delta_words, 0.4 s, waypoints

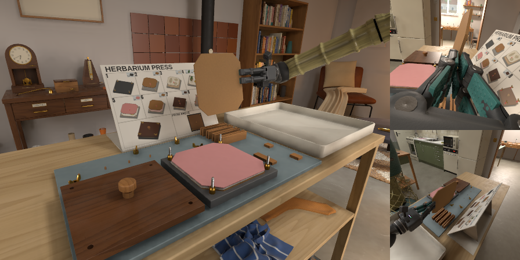R 172 92 832, -83 2 -56, -55 21 81, 3. Base. Camera 1140, 0 34 94, 100 -1 0

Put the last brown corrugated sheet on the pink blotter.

R right 11 down 11 near 88 tipnear 18 cw 1 tipright 16 close 3 B500500500
